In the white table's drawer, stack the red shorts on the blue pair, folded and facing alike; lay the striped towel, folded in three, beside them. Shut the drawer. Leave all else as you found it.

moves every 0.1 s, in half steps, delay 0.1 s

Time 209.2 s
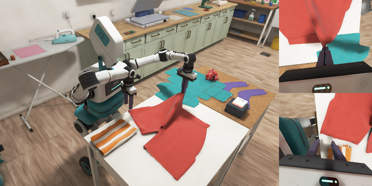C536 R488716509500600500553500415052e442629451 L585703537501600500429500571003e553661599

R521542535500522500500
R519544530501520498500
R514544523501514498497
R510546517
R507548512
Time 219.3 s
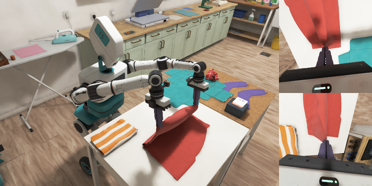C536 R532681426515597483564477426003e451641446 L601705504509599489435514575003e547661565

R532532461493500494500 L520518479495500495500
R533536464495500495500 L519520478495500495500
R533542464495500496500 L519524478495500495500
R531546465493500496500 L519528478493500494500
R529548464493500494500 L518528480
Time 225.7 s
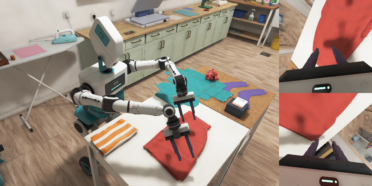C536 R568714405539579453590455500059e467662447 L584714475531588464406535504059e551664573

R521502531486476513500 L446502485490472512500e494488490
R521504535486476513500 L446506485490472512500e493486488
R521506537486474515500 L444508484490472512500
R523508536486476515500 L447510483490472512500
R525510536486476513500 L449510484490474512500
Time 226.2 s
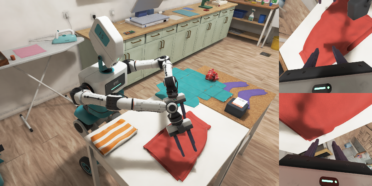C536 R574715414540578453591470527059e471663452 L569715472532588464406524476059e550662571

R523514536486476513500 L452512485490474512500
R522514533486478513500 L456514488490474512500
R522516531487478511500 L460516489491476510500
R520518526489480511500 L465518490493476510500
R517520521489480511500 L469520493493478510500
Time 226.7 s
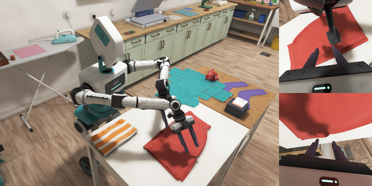C536 R580719423541577452586485550059e477666460 L557719468531588464413512452059e548662567

R515520519489480509500 L474522495492480508500e498502493
R511526513489482509500 L480528497493480509500e499504496
R508544508491486510500 L484542498493482509500e502512494
R509556507493488509500 L489556501494486507500e505524495
R505540504496492505500 L494538500497492503500
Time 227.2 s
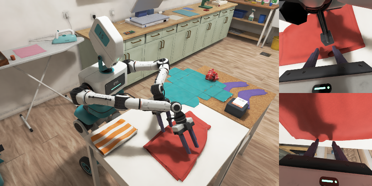C536 R584728427541577451577499563059e480672464 L551728467531588464423501436059e548664564

L498514499
hold
hold
R502504501 L502504499
R502506501501500498500 L505506495
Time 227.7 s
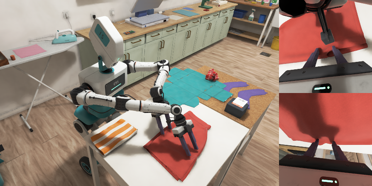C536 R584731427542577451576500565059e481675465 L551731467531588464425500434059e548666564

R502510501 L508510494
R501510498 L508510492
R500510500 L506510493
R500508500 L504508493
hold
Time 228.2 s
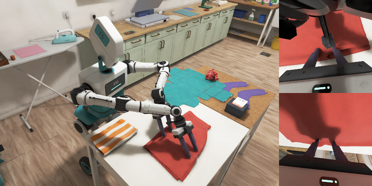C536 R584733427542577451576500565059e481676465 L552734465531588465425500434059e548668562

hold
L500502500
hold
R500502500
R500504500 L500504500
R500506500 L500506500
R500508500
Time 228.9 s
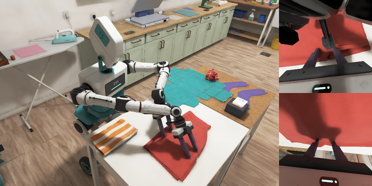C536 R584734427542577451576500565059e481676464 L553734465531588464425500434059e548668562

R500508500 L500506500
R500508500500500500500 L500508500
hold
R500510500
L502508501
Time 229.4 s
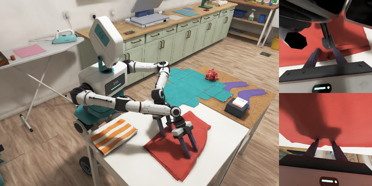C536 R584734427543576451576500565059e481676464 L553734465531588464425499434059e548669562

hold
L501510498
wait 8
R500512500502500501494 L499510502504502501493
hold
hold
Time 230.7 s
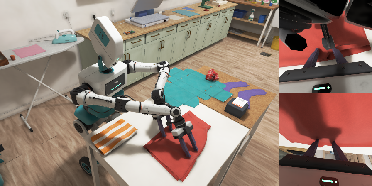C536 R584734427543576451576499565059e481676464 L553734465531588464424499435059e548669562

L502510501502500501504
hold
L501510498
R500512500501500502492 L501510498502500501494
hold
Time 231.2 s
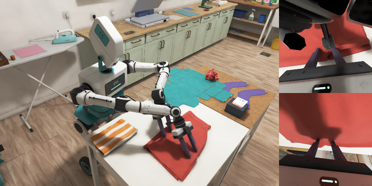C536 R584734427543576451576500565053e481676464 L553735465531588464424500435053e548669562

L500510500502500501493
hold
hold
R502514501
R502514501502500501494 L502510501500500500493
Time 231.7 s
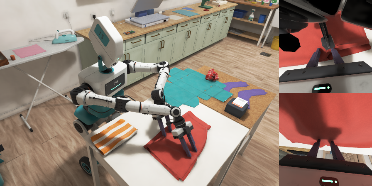C536 R584734427543576451576500565045e481676464 L552735465531588464424500435046e548669562

hold
L502512501501500502500
hold
hold
R499512502
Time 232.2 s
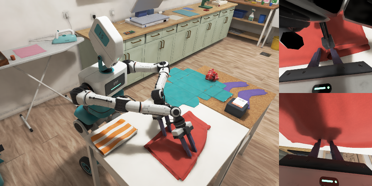C536 R585734427543576451576500565040e481676464 L552735465531588464424500435040e548669562

R499512502501500502492 L502512501502500501492
hold
L502510501
R502514501
R501514502502498501493 L500512500502500501493
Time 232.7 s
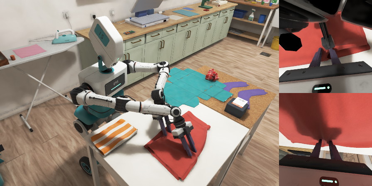C536 R584734427542576450576500565032e481677465 L553735465531588464424500435032e548669562

R499514502
hold
hold
R499516502503500503493 L500510500501500502493
hold
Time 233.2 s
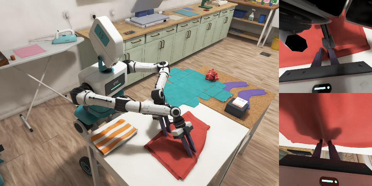C536 R585734427543575450576500566026e481676464 L553735465531588464424500435026e548669562

hold
L500512500
R499514502502500501493 L500512500502500501493
hold
R501516502
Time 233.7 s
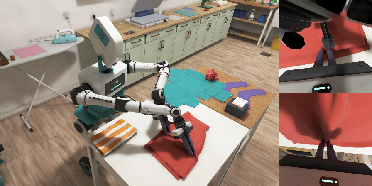C536 R584734427543576451576499565013e481676464 L553735465531588464424500435015e548669562

hold
R499516502501500502495 L500512500501500502493
hold
L502514501
R500514500
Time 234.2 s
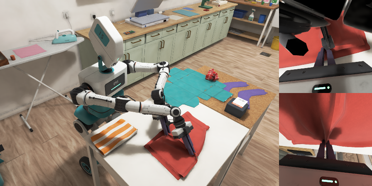C536 R585734427543575450576500565007e481676464 L553735465531588464424500435012e548669562

L502512501502500501494
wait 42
L500514500
hold
hold
L500512500
hold
hold
hold
hold
hold
hold
L500514500
hold
hold
R498504501 L500506500
R498496501 L500498500
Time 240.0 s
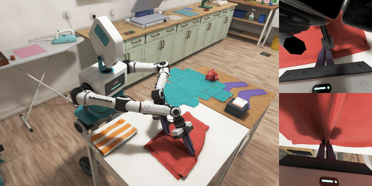C536 R585734427543575450576500565007e481676464 L553735465531588464424500435006e548669562

R500488500502500501495 L500488500
R500480500502500501500 L500480500
R498474499 L500476500500500500490
R499474502 L500476500
R499478502 L500478500
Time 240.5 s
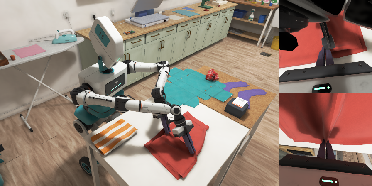C536 R584730427542576452576499565003e481674464 L553731465531588465424500435006e548668562

R499484502 L500482500
R500490500 L500490500
L500496500
hold
R500500500
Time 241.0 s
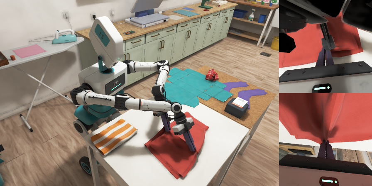C536 R584726427542577452576500565003e481672464 L553727465531588465424500435005e548666562

hold
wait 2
R500508500 L499508502
R501518498498500499500 L499518502
R502526499 L500524500
R502526499 L498526499
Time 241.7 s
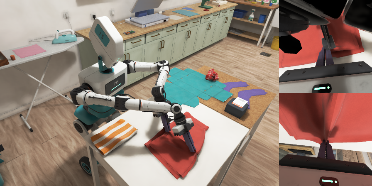C536 R584729427543576451576500565003e480673464 L553729465531588464424500435005e548667562

R502524499499500498500 L498524499498500499500
R501520498499500498510 L500520500498500499510e501502498
R501512498500500500509 L500514500500500500507
R500506500
R499502502500500500500 L498506499
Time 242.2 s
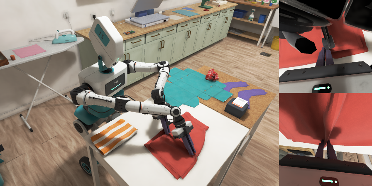C536 R585734427543575450576500565013e481675464 L553734465531588464424500435005e548668562

hold
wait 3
R500502500500500500514 L500502500500500500514
hold
hold
hold
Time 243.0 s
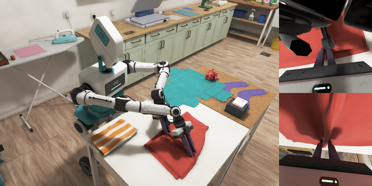C536 R585734427543575450576500565026e481675463 L552734465531588464424500435023e548669562

R500502500500500500514 L500500500500500500514
hold
R501500498500500500512 L502500501500500500512
hold
R500502500500500500508 L500502500500500500508
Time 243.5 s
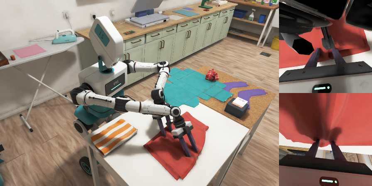C536 R585734427543575450576500565052e481675463 L553734465531588464424500435052e548669562

hold
hold
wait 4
R490476499502500501500 L501474498
R479452500 L501450498502502501500
R473448499504506501500 L501454498502506501500
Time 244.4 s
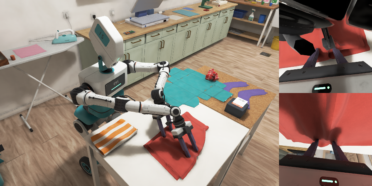C536 R584732427543575450576500565060e480673462 L553732465531588464424500435060e548668562

R471466500506510500500 L501476498504510501500
R471476498509516498500 L502490501506516500500
R468478497511520499500 L498492499509520498500
R467480499513522499500 L498494501508522500500
R467480499513522497500 L498496501508524500500
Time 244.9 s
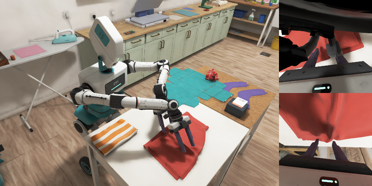C536 R576722427539578451583495556060e475664457 L552725465527590465417503444060e548665562

R466478501513524497500 L497502503511526499500
R463474504515524498500 L499506502511526499500
R462470510519524499500 L497512503512526501500
R461468512521526500500 L501518504516526500500e494502484
R461464514523526500500 L502524507518526501500
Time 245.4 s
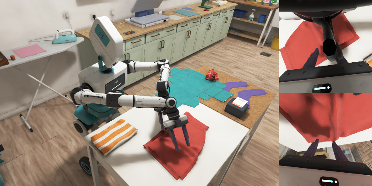C536 R567719425531581450593487536060e471659454 L551721465519591463406507467060e548666564

R458462517527526501497 L500528508521526500497
R459458520529526500500 L501534511523526500497
R460458524535526500497 L501538511525526501500
R460454524539526501500 L503546511529526500500
R461452529544524498500 L501550513529526500500
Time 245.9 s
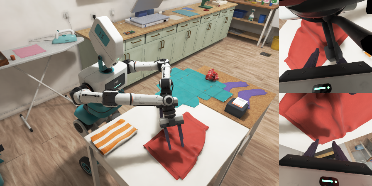C536 R557716423522582447597480510057e467655451 L551717466511593464401510494057e548665564

R461448529547526496500 L500556515529526500500
R461446529551526498500 L501560517530524498500
R463444527555524497500 L501564519530524498500
R465442528558526493500 L503568519530526496500
R502500501500500500500 L500500500500498500500
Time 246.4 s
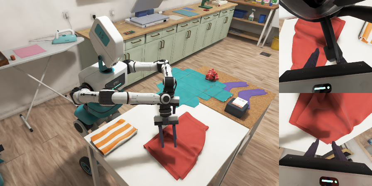C536 R546715423514584448596476486057e463652448 L550714468504596471403511522057e547665561

R515500498 L501502496496488501500
hold
L497504497507500498500
hold
R499500504
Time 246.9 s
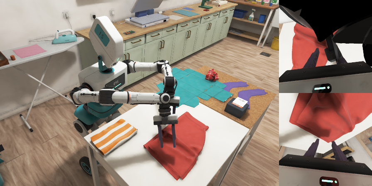C536 R546715423513582445596475486057e463652449 L549714467503595470403510523057e547665561

R482498484506500500500 L504504507
R463494463 L507504510
R455494454 L508502515
R456496457 L504500514
R464496467509506498500 L503500511502506499500
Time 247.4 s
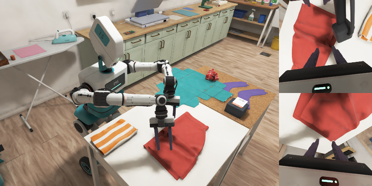C536 R539714417514584447596475486057e456650443 L550714469504596471403511523057e548665562

R471494477513514497500 L501500511506514500500
R475494485518518497500 L499502512511518499500
R478494490520520495500 L499506512511520499500
R475494491520520495500 L497506510511522497500
R474494495520520495500 L499508510511522497500e492494485
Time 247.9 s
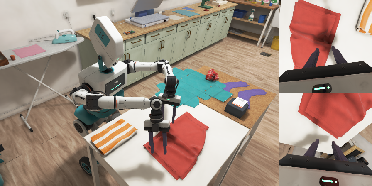C536 R531713411511590457592475471057e449650437 L551715473501597477407510535057e547666562

R473492499521522493500 L499510512511522497500e492494483
R474490503521522493500 L497510510511522499500e492498483
R476490506518520495500 L497512510511520499500
R477490508518520495500 L497514510511520497500
R478490511520520495500 L499514510511520497500
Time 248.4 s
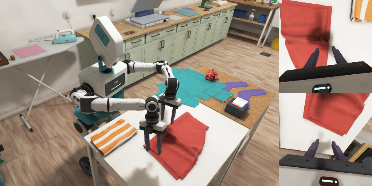C536 R524710411509596472583477449057e443651433 L550718475500599487416507554057e545665558

R480488511520520495500 L498514508511520499500
R480490513518518497500 L498516506511520499500
R481490515516516496500e479494494 L498514506509518498500
R485490517516516496500 L498512506509516498500
R487488517514514496500 L499512504507514498500
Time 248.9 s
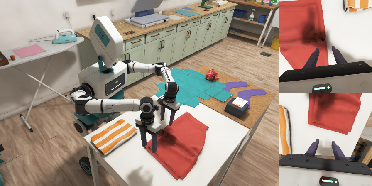C536 R519708414511599487571483432057e437650430 L550722477500600497428502570057e543667553

R491494510509508498500 L499510502504508499500
hold
hold
R500500500500500500500
hold
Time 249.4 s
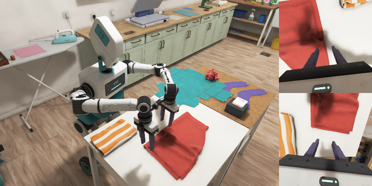C536 R517706417512599493566487426057e435650430 L550723478501600501433500574057e542667552

L499512498
L498526493
L496538491500498500500
L497540489498496499500
L496538491498496499500
